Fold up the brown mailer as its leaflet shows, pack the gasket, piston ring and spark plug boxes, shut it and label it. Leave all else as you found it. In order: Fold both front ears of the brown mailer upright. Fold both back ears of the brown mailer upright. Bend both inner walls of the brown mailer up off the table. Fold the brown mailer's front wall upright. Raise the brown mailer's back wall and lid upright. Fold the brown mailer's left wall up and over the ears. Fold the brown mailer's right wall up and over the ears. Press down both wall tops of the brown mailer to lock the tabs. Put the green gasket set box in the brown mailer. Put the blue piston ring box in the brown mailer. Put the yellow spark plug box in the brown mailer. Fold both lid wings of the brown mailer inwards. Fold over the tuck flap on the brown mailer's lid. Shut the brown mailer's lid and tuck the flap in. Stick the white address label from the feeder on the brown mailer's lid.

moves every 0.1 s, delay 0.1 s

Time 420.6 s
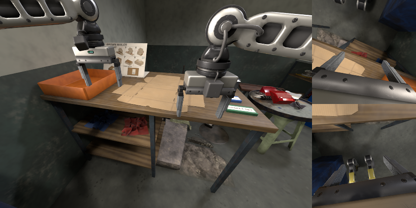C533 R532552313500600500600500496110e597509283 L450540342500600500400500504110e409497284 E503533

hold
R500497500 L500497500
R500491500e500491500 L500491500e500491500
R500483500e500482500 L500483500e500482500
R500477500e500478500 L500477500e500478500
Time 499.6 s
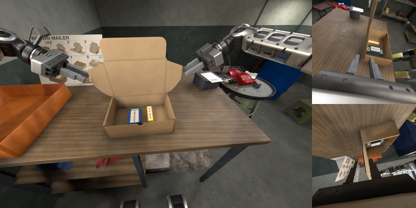C542 R528550354419557489513500401024e602522294 L433550342581558510513500401024e382525265 E495542

R480499498500500500476 L520500502500500500476
R488499499 L512500501
R494500499
hold
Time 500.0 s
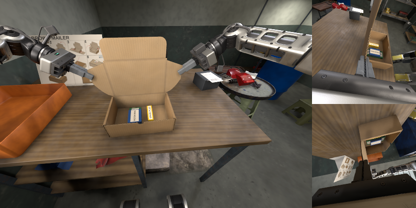C542 R522549354419558490512499401002e600522295 L438549343581558511513500401002e383525266 E495542

R494500498500500500500 L506500500500499499500
R494500495501509500500 L507500497500491499500
R494500491501518500500 L508500493501482500500
R494500488500521500500 L510500490501478500500e483497467
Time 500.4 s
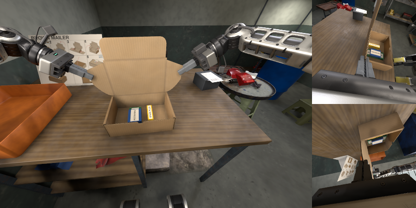C542 R522549353418558499502500400002e602521293 L438549342579558519523500403002e381525263 E495542

R493500488500521500500 L510500490500478500500e486496468
R492499488500522500500 L510500491500478500500e490496473
R492499488500522500500 L510500491500479500500
R491499489499520500500 L511500492500480500500
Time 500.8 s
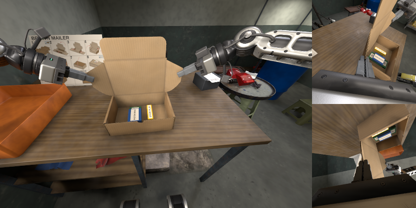C542 R522549349423557528466501406002e613518282 L440549338567558546556500417002e374524248 E495542

R491500490499519500500e498472490 L511500493499480500500
R491500491500518500500e493468493 L510500494500482500500
R492499492500515500500e491474497 L510500494500485500500
R492500493499514500500e492486502 L510500495500486500500
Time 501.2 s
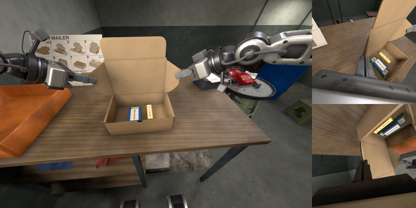C542 R520549345435557550439501421002e613507276 L443549335550558565579500439002e373522242 E495542

R491501493499516500500e493497508 L510501495500484500500
R490501493499518500500e491500513 L511500496500482500500
R490500493499520500500 L511500496500481500500
R490500494500519500510 L510500497500482500510
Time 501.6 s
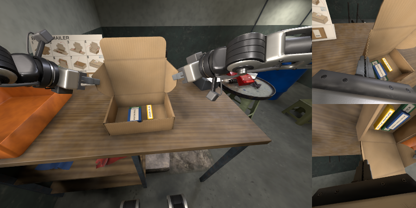C542 R517549343451557566419500441002e610504279 L446549333529558576593500464002e374519245 E495542

R496500499501503500508 L503500500501497499508
R504500503501484501513 L496500502502516499516
R508501504501478501500 L491501502502522499500
R508501504501479501500e517513485 L491501503502521499500
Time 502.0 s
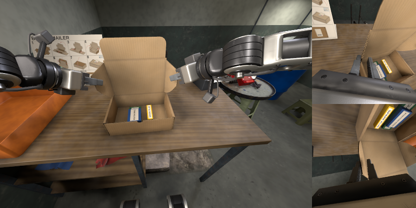C542 R517549343449556565421500438020e609505280 L446549333533556576592500460020e374519246 E495542

R509500504501480501500e514513488 L490500502502519499503
R510500504502482502500e513518491 L490500501502518499500
R510500502502484503500e512525494 L489500499502517499500
R511500502502483503508e510528496 L488500499503516498505
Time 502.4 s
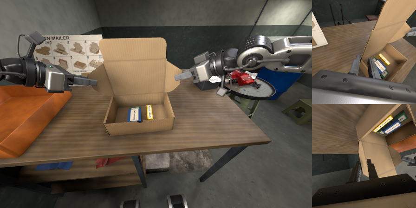C542 R521549344431553549441499419020e616512275 L442549334554553565577499436023e372523239 E495542

R514500503502481503500e507531499 L486500500503518497500
R516500505503480504510e504529502 L484501501503521497511
R517501508502478505500 L482500504503523496500e502506514
R518501511502476506526 L481500506503524495526e505507525
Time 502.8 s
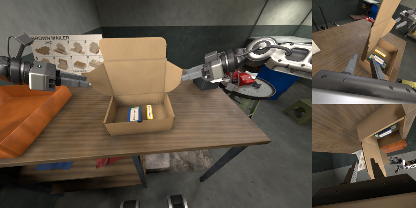C542 R528550347417548529466499406038e619524274 L435550334573548549556499417039e371527238 E495542

R510501516502477506500 L486501514503522494500
R499501522502480506527 L495501522503520494527
R491502526501482506500 L502502527502518494500
R489503527500484506500 L504503529502515494500
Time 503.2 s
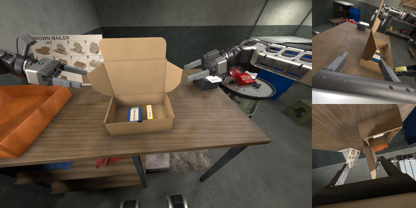C542 R530550355408539501499500400092e611530286 L430550341589539524526499403092e376529253 E495542

R491502520500489504500 L503502522501511496500
R496501509500495502500 L502501510
hold
L499499500501499500500
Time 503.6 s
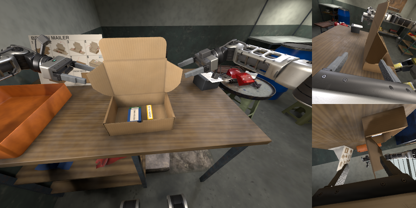C542 R527551361407534487514500401092e597533298 L431550349593534512513499401092e385531270 E495542

hold
L499501500500500500500
hold
L500500500
R498500500 L503500500
